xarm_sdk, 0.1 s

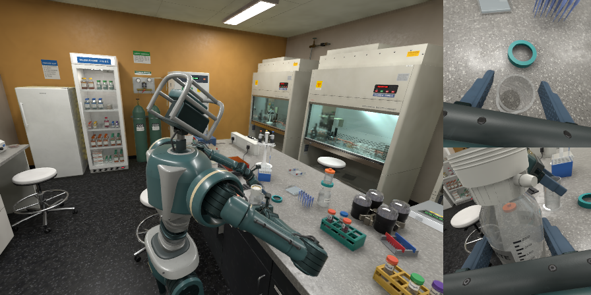R 448 -1 997, 40 88 -24, 91 -42 -1, 68. L 633 113 976, 62 -36 -69, -52 -85 -2, 70. Base. Camera -267 -674 1616, 55 78 -30, 82 -57 4
right.set_servo_cartesian([448.3, -0.6, 997.5, -177.3, -76.1, 62.7])
right.set_gripper_position(529)
left.set_servo_cartesian([632.9, 112.8, 975.6, -178.3, -46.1, -32.6])
left.set_gripper_position(538)
base.move(0.0, 0.0, 0.0)

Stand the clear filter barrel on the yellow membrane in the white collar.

right.set_servo_cartesian([448.1, -0.6, 998.1, -177.3, -76.2, 62.8])
right.set_gripper_position(453)
left.set_servo_cartesian([632.0, 113.2, 975.4, -178.2, -46.1, -32.7])
left.set_gripper_position(322)
base.move(-0.2, 0.0, 0.0)
